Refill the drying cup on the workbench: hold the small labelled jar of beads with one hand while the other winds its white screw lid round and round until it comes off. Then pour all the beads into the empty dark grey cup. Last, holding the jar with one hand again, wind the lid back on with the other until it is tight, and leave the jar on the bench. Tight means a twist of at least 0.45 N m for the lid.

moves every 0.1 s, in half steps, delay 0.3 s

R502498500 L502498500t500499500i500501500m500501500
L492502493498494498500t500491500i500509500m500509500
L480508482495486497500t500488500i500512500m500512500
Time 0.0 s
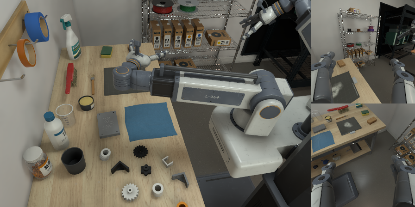C545 R616626508434573517525500597126t500425646i512574647m488574647e662590475 L499623457535507594594505465126t500575645i512426647m488426647e503619397

L458516464491472496500t500489500i500511500m500511500
L437526446486458493500t500492500i500511500m500511500
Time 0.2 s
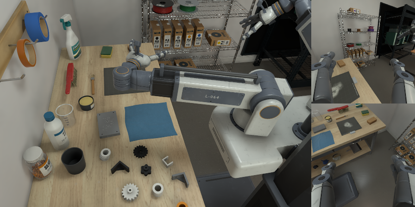C545 R616626508434573517525500597126t500425646i512574647m488574647e662590475 L499623457535507594594505465126t500574646i512427647m488427647e503619397

L424534432485450489500t500493500i500511500m500511500
L419538425483446489500t500494500i500509500m500509500
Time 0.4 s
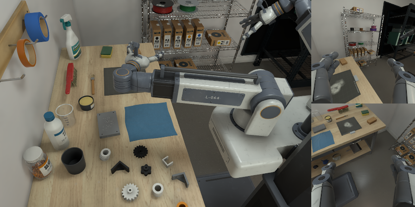C545 R616626508434573517525500597126t500425646i512574647m488574647e662590475 L496624455529509595596503471113t500565646i512436647m488436647e504619395

L418540421483444489500t500494500i500504500m500504500
L421540419485444489500t500499500i500500499m500500499
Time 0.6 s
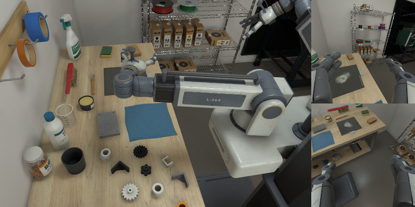C545 R616626508434573517525500597126t500425646i512574647m488574647e662590475 L486629447509514599600498491099t500560646i512444647m488444647e506620386

L425540416487446488500t500496501i500507500m500507500
L426540413486446491500t500500499i500501500m500501500
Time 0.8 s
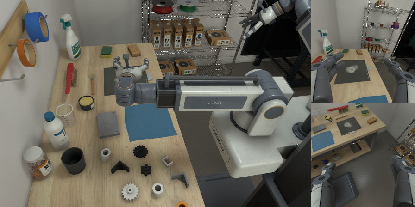C545 R616626508434573517525500597126t500425646i512574647m488574647e662590475 L477633439491520598599494510092t500556646i512448647m488448647e508621381

L429540409486446491500t500498499i500503500m500503500
L431540408488446490500t500488499i500508500m500508500
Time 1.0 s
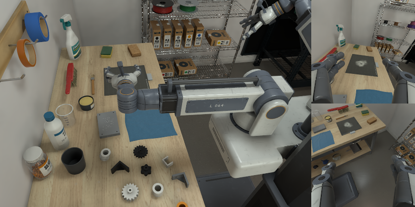C545 R616626508434573517525500597126t500425646i512574647m488574647e662590475 L469638431474524594595491529090t500556646i512448646m488448646e510622376

L435540405490448492500t500498500i500499500m500499500
L437540405490450492500i500497500m500497500
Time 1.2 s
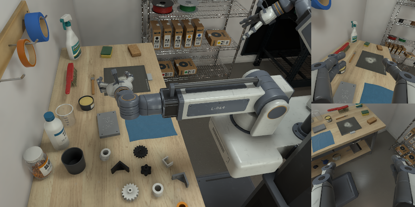C545 R616626508434573517525500597126t500425646i512574647m488574647e662590475 L463641424462528588590490542087t500554646i512451647m488451647e511623374

L438538403491450494500
L440538402489448494500
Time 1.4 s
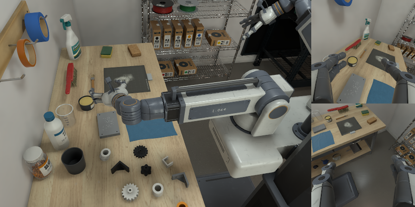C545 R616626508434573517525500597126t500425646i512574647m488574647e662590475 L454646412445534576578488561076t500548646i512454647m488454647e513625370

L442538400489448496500
L442536400491450498500
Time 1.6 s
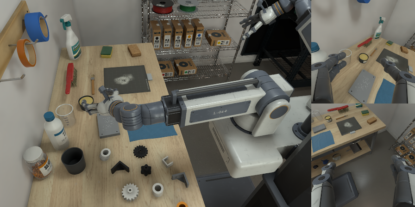C545 R616626508434573517525500597126t500425646i512574647m488574647e662590475 L447650401434537565566489574084t500551646i512450647m488450647e512626367

L440534400492450500500
L438534401490450502500
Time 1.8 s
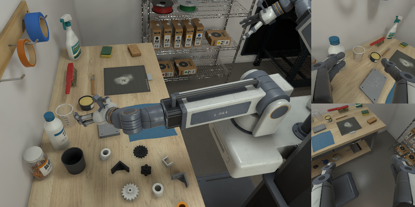C545 R616626508434573517525500597126t500425646i512574647m488574647e662590475 L441655391424541551552491585086t500552646i512449647m488449647e512628365

L437534405491452504500
L436534409491454508500
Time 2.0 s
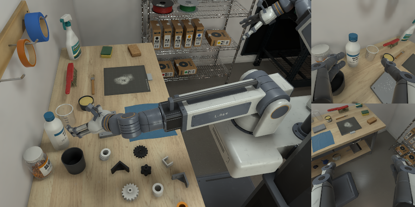C545 R616626508434573517525500597126t500425646i512574647m488574647e662590475 L437657383419542541541492591086t500552646i512449647m488449647e511629365

L442528429493460508500
L455518450495472507500
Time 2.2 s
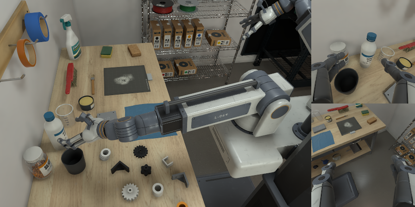C545 R616626508434573517525500597126t500425646i512574647m488574647e662590475 L428662370412542521522496598086t500552646i512449647m488449647e507633363

L472510473497484505500
L490504490497492503500
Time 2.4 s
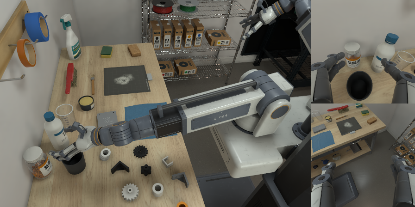C545 R616626508434573517525500597126t500425646i512574647m488574647e662590475 L422665362408540508508498600086t500552646i512449647m488449647e502637363

hold
L502496502
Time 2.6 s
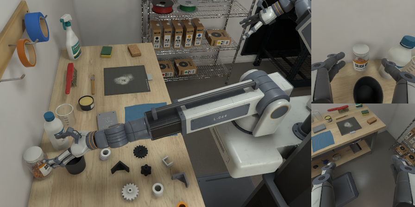C545 R616626508434573517525500597126t500425646i512574647m488574647e662590475 L419666358407538502502499600086t500552646i512449647m488449647e499639363

hold
L498500500
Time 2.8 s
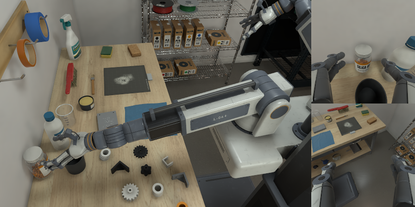C545 R616626508434573517525500597126t500425646i512574647m488574647e662590475 L418667358407538500500500600086t500552646i512449647m488449647e499639363

L490510500
L478522501
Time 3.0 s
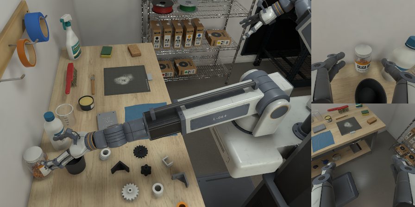C545 R616626508434573517525500597126t500425646i512574647m488574647e662590475 L418666358407537500500500600086t500552646i512449647m488449647e499639363

L461540500
L447554501
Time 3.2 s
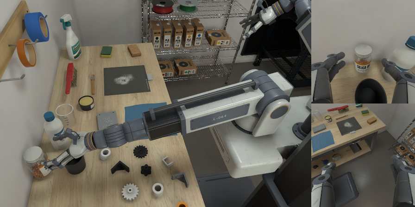C545 R616626508434573517525500597126t500425646i512574647m488574647e662590475 L418667358407537500500500600086t500552646i512449647m488449647e499639363

L441562500
L443560500
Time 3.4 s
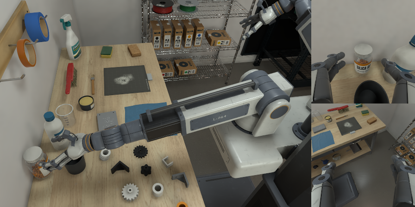C545 R616626508434573517525500597126t500425646i512574647m488574647e662590475 L415670358407538500500500600086t500552646i512449647m488449647e497641363

L455544499
L469528500
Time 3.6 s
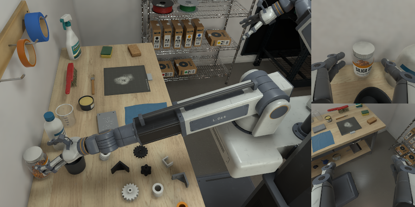C545 R616626508434573517525500597126t500425646i512574647m488574647e662590475 L409676358407538500500500600086t500552646i512449647m488449647e492646363

L486512501
hold
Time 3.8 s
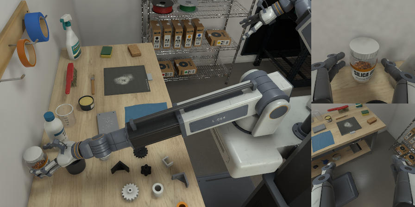C545 R616626508434573517525500597126t500425646i512574647m488574647e662590475 L403682358407538500500500600086t500552646i512449647m488449647e485652363

hold
hold
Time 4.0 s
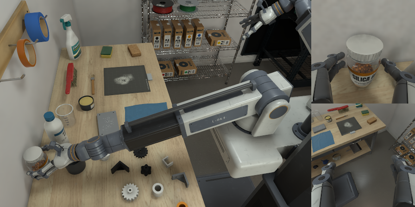C545 R616626508434573517525500597126t500425646i512574647m488574647e662590475 L400685358407538500500500600086t500552646i512449647m488449647e481655363

hold
hold
L504494499
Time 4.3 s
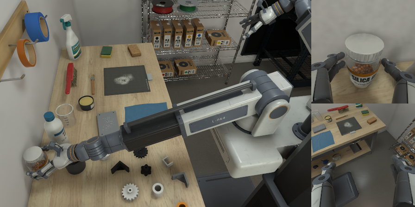C545 R616626508434573517525500597126t500425646i512574647m488574647e662590475 L400685358407538500500500600086t500552646i512449647m488449647e481655363

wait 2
L502496500
hold
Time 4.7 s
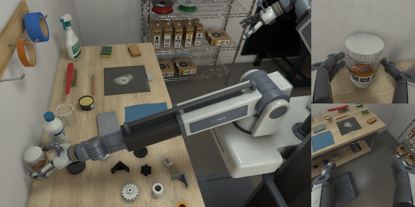C545 R616626508434573517525500597126t500425646i512574647m488574647e662590475 L400685358407538500500500600086t500552646i512449647m488449647e481655363

Rt500501500i500499500m500499500 Lt500498500i500501500m500501500
R498498498t500509500i500491500m500491500 Lt500494500i500505500m500505500
R491498496496502501500t500512500i500488500m500488500
R478498494494506499500t500511500i500489500m500489500 Li500505500m500505500
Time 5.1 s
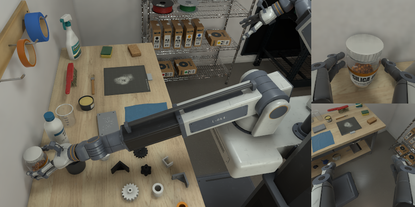C545 R616626508434573517525500597126t500425646i512574647m488574647e662590475 L400685358407538500500500600086t500552646i512449647m488449647e481655363

R468500495489508498500t500508499i500490499m500490499 Li500505500m500505500
R457500491485510499500t500507500i500489500m500489500 Li500505500m500505500
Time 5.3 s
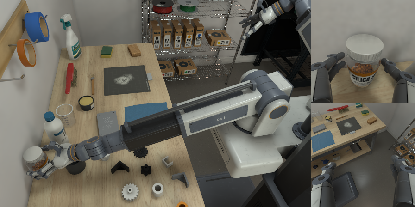C545 R616626508434573517525500597121t500430646i512568647m488568647e661590475 L400685358407538500500500600080t500549646i512452647m488452647e481655363

R446500487483514497500t500506500i500489500m500489500 Lt500499500i500505500m500505500
R437498485481516498500t500506500i500490500m500490500 Lt500497500i500505500m500505500
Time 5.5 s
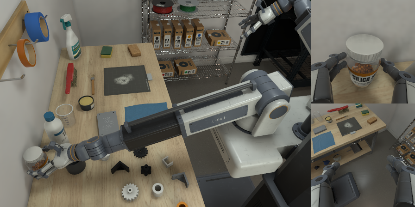C545 R613626507435574516527502596106t500437646i512561647m488561647e658589475 L400685358407538500500500600075t500547646i512454647m488454647e481655363

R433498482481518498500t500507500i500496500m500496500 Li500505500m500505500
R435498481481518498500t500508500i500496500m500496500 L500496500t500496500i500505500m500505500
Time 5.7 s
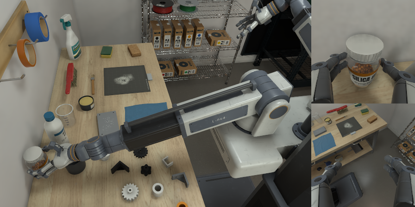C545 R608626506436575515531508595096t500442646i512554647m488554647e654589475 L400685358407538500500500600072t500546646i512457647m488457647e481655363

R435498481481518496500t500499500i500499500m500499500 Lt500499500i500501500m500501500
R435498481481518498500t500504501i500492500m500492500 Lt500488499i500508499m500508499
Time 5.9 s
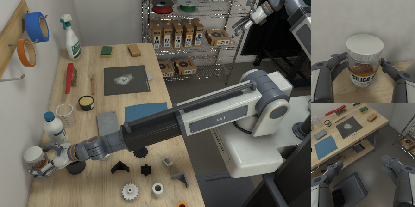C545 R602626505438577513537514592087t500445646i512549647m488549647e647588475 L400685358407538500500500600069t500545646i512459647m488459647e481655363

R432500480481520498500t500501500i500499500m500499500 Lt500477496i500516497m500516497
R434500477483520497500t500503500i500498500m500498500 L504484499t500470494i500522496m500522496
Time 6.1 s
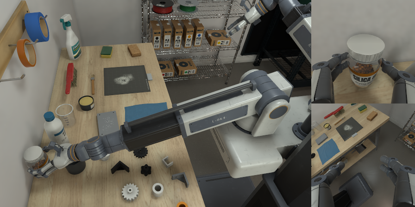C545 R596626503439578513541518589082t500448646i512548647m488548647e644587475 L400685358407538500500500600067t500545646i512461647m488461647e481655363

R434498477483520497500t500513499i500493500m500493500 L508464498t500472494
R436498477485520497500t500502500i500502500m500502500 L514430499t500470493i500524495m500524495
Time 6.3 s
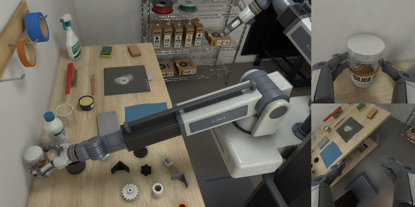C545 R590626501441580511547523585081t500448646i512546647m488546647e637586475 L400685358407538500500500600066t500544646i512461647m488461647e481655363

R436498477485520497500 L521396502
R435498475485520497500t500496500 L542386507500506500500
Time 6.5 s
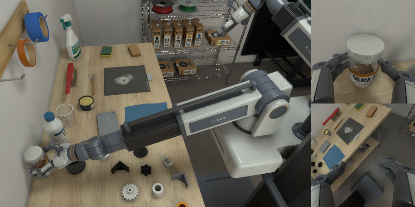C545 R581626498443582510555528579076t500451646i512544647m488544647e628585473 L400683358407538500500500600064t500542645i512462646m488462646e482653363

R435500475485520499500 L568394514502514500500
R437500474485522499500 L595420523502522500500
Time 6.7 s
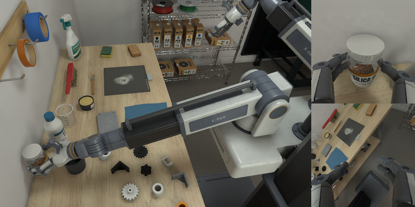C545 R576626497445583510559531574067t500457646i512541647m488541647e624585472 L401678358407538500500500600063t500542645i512462646m488462646e482649363

R437500474487522499500 L613448531500528502500
R437498473487522499500 L613472552498536502500
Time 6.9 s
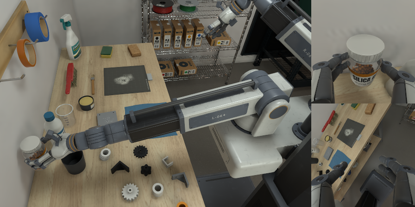C545 R569627494447584509565534568075t500454646i512545647m488545647e617584471 L405667359407538501501501600063t500542645i512462646m488462646e486640363

R437498473487522499500 L600484577496544501500
R437498473487522499500 L580492599494548501500
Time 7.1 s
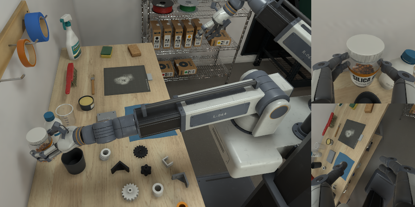C545 R562627492448585509570537561075t500453646i512546647m488546647e611583470 L414658361408538508508500600063t500542645i512462646m488462646e495632362

R436500471487522499500 L565498613493550504500
R436500471490522500500 L554502619493552506500
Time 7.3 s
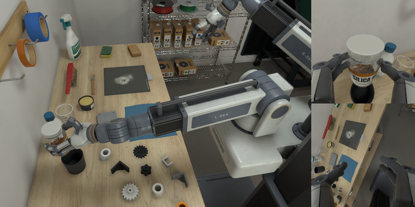C545 R556627489449586509575538554076t500453646i512546647m488546647e604583468 L425656366409538518519500598063t500542645i512462646m488462646e505630361

R438500468490524500500 L550502620493554506500
R438500468490524500500 L552502622493554508500
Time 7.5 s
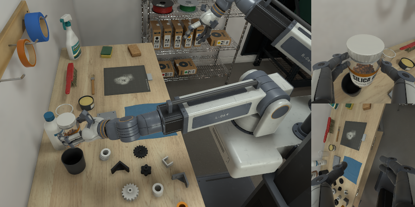C545 R547627485451587509580540544076t500453646i512546647m488546647e594582465 L435655378414538534539503592063t500542645i512462646m488462646e513629364

R438500468490524500500 L554502621494552511500
R438500470490522500500 L558500619495552513500
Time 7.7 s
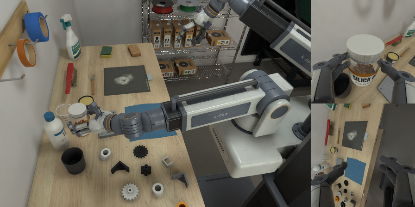C545 R542627483452587510583541538076t500453646i512546647m488546647e591582464 L439656388419538545550506586063t500542645i512462646m488462646e514630366

R440500468490522500500 L562500618495552513500
R440500466492524502500 L565500615497550515500
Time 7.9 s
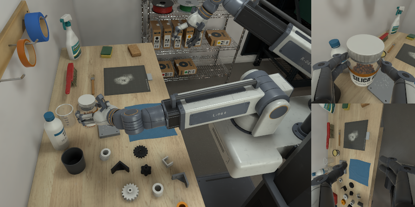C545 R534628479454588511587542527076t500453646i512546647m488546647e581582459 L446656403430538560568510573063t500542645i512462646m488462646e514631372

R440500466492524502500 L567500614499550516500
R440502468492524502500 L570500610499550516500
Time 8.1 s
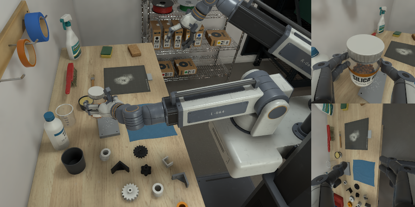C545 R527628476455588512588543519076t500453646i512546647m488546647e575581457 L452656415440536571579515560063t500542645i512462646m488462646e514631376

R440506470492524502500 L574500609500550518500
R443514473492520502500 L580498606502548520500
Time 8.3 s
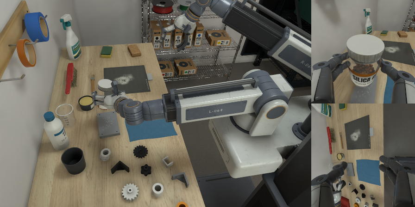C545 R523628473455589513589543512076t500453646i512546647m488546647e572581455 L457657424448535578585519549063t500542645i512462646m488462646e514632379

R447524481494516501500 L583498603502546520500
R459532490496510501500 L584498599502546520500
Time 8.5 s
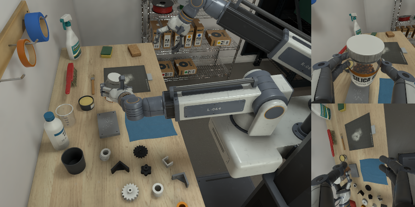C545 R516629470456589514590544503076t500453646i512546647m488546647e565581452 L464657435460533585591524534063t500542645i512462646m488462646e514633384

R471536498498506502500 L585498594504544520500
R482528502 L574498578505536515500
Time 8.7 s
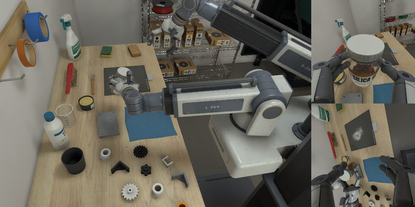C545 R509631467457589515590544493076t500453646i512546647m488546647e556583449 L474657449475530592594531515063t500542645i512462646m488462646e515635392

R490520502 L557498555504526511500
R496510501500500500500 L535498531502516508500
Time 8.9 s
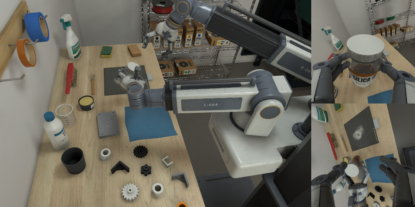C545 R505635466458589515589544490076t500453646i512546647m488546647e553586448 L483657459488529595593538500063t500542645i512462646m488462646e515636399

hold
hold
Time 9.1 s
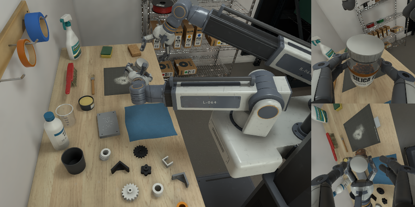C545 R503638467457589516589544489076t500453646i512546647m488546647e552589449 L490657467498527596590542490063t500542645i512462646m488462646e516637403

hold
L502496500
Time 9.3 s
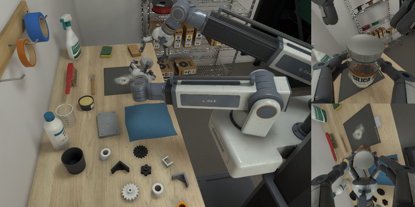C545 R502639467457589516589544489076t500453646i512546647m488546647e551589449 L493658469502526596588545486063t500542645i512462646m488462646e517637405

hold
R504496501
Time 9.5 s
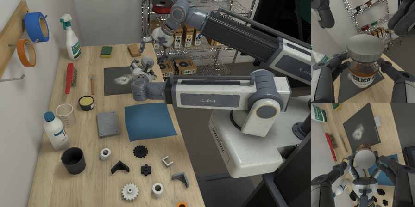C545 R502639467458589516589544489076t500453646i512546647m488546647e551589449 L493658469502526596588545486063t500542645i512462646m488462646e517637404

R504494501
R504494499
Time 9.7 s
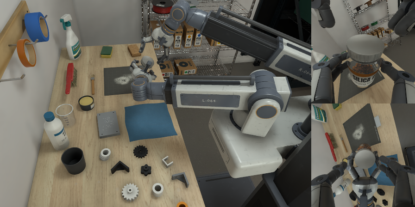C545 R502639467457589516589544489076t500453646i512546647m488546647e551589449 L493658469502526596588545486063t500542645i512462646m488462646e517637405

hold
hold
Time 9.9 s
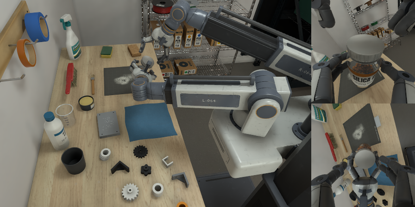C545 R502639467457589516589544489076t500453646i512546647m488546647e552589449 L493657469502526596588545486063t500542645i512462646m488462646e517637405

hold
R500512500
